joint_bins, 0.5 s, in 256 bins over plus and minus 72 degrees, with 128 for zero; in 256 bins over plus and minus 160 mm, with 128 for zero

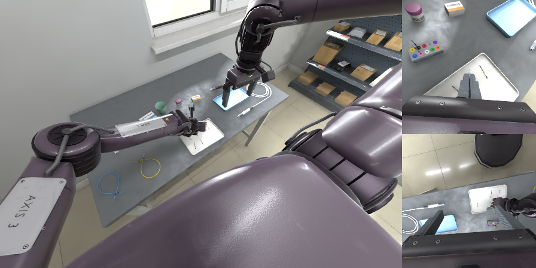R joints -6 126 10 122 -71 31 133, 382 -361 309, 0 0 -100, 0 100 0, 110. L joints 81 -15 -120 65 -28 -19 -49, 505 -255 59, 42 -47 -78, -64 -76 11, 1. Torso joints 776. Camera 115 -39 672, 46 -27 -85, -51 -86 0

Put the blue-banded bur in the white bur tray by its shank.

128 128 128 128 128 128 128 255 113 124 133 117 129 122 101 0 128
